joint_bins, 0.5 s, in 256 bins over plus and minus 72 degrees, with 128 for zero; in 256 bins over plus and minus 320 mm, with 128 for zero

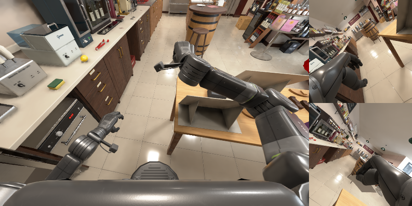R joints 71 34 -64 123 7 -88 68, 539 -97 1210, 67 0 -74, 74 0 67, 0, tips 16 41 125, 21 51 126, 4 53 124, -12 52 121, -28 49 109. L joints -24 36 -9 140 6 -46 24, 341 201 932, 41 -11 -91, -88 23 -42, 45, tips 15 -17 124, 21 -77 125, 4 -77 125, -13 -77 122, -28 -79 109. Torso joints 379. Base. Head 0 52. Camera 68 4 1464, 62 0 -79, 0 -100 0

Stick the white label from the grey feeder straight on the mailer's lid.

128 128 128 128 128 128 128 0 128 128 128 128 128 128 128 128 128 128 128 128 128 128 128 128 128 128 128 128 128 128 118 128 128 128 128 128 128 128 128 128 128 128 128 128 128 128 128 124 116 129 128 128
